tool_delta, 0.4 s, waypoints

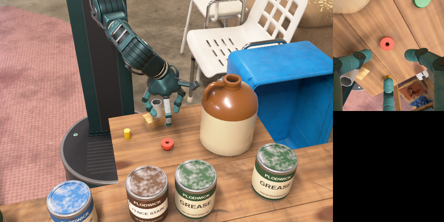R -17 697 822, 4 100 -4, -78 1 -63, 60, tips 0 -38 153, 33 19 153, -33 19 153. Camera 1521, -1 64 77, 100 2 0

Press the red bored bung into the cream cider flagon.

R496501571500500500501t500499500i501500500m499500500
